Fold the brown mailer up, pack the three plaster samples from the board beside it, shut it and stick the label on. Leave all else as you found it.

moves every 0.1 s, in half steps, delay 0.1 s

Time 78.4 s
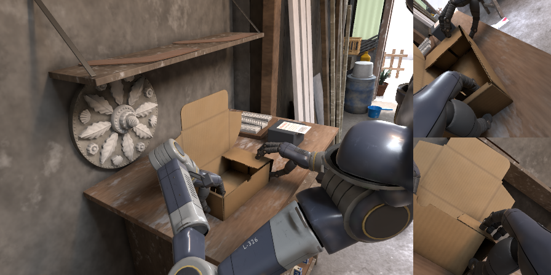C525 R541626455434567534446426541055t516521624i523589625m505593625r487587622l472580609e661627456 L495634418501600501430501428023t516467622i521429625m504429625r487430621l472433609e491610332

Lt501492498i500508499m500503500r500501500
L500506500t500501500i499500500m500500501r500499500
Lt500495500i500506499m500502500r500501500l500499500
L498506499499500502500t501483494i499513497m501506498r500503499
Lt503472489i500519495m501509497r500504499
L496508498
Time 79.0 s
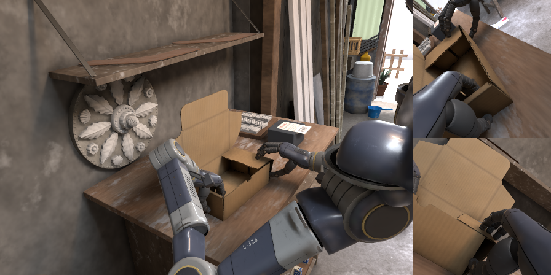C525 R541626455434567534446426541055t516521624i523589625m505593625r487587622l472580609e661627456 L495635418500600501430501428022t516466623i521429625m504429625r487431621l472432609e491610332

Li499519494m500509497l500501500
L498506499t502475489i499518495m500509498r500503500l500502500
Lr500503500
Lt503477490l501502500
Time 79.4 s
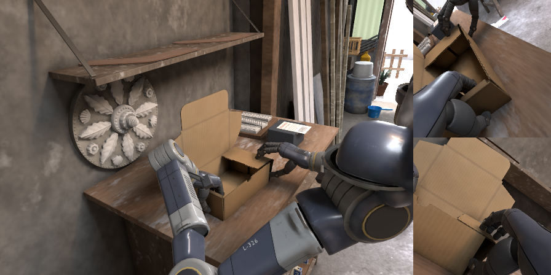C525 R541626455434567534446426541055t516521624i523589625m505593625r487587622l472580609e661627456 L494635417500600501430500428010t516461621i521436624m504435624r487435621l472433609e491610331

Lt503477489i499514496r500503500l501502500
Lt503477489m500504499l500502500
Lt503477489i499513496m500504499r500502500l500502500
Lm500504499r500502500l500502500
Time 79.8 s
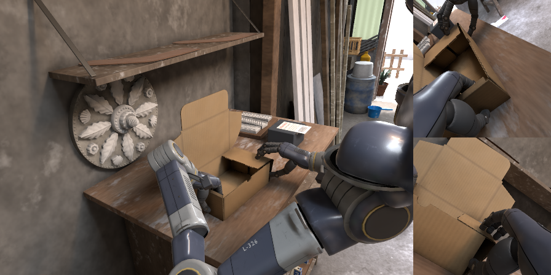C525 R541626455434567535446426541055t515521624i522589625m504593625r487587621l472580609e661627456 L494635417500600500431500428004t516458621i520439624m504438623r487437621l472436609e491610331

Li500513496m500504499r500502500l500502500
Lr500502500
Lt502486494i500508497m500502499
Lt500497499i499501499m500500499r500499500l500499500
L506500507500498500500t500501500i499498500m500498500r500498500l500498500
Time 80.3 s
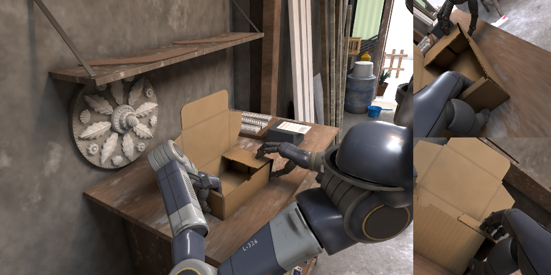C525 R541626455434567534446426541055t515521624i522589625m504593625r487587621l472580609e661627456 L494635417500600500431500428005t516459621i521439624m504439623r487439621l472438609e491610331

Lt500502500i500497500m500497500r500496500l500496500
L502486505501500498500t500501499i500497500m500496500r500496500l500496500
L501454503503500493500i500499500m500499500e488476503
L497422501504500491500i500502500m500501500
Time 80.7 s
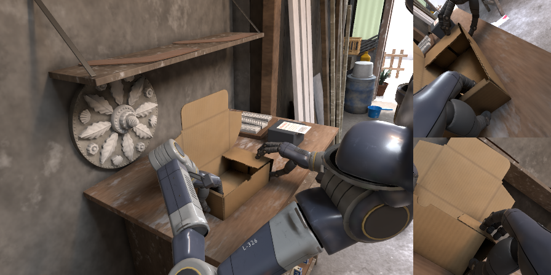C525 R541626455434567534446426541055t516521624i522589625m504593625r487587621l472580609e661627456 L495633417501600501431501428012t515463622i520436624m504435623r487435621l472433609e490607332

L496406498505500489500i500502500
L495418496505500489500
L488460486
L484500482t500506502i500498501m500498501r500499500l500497500
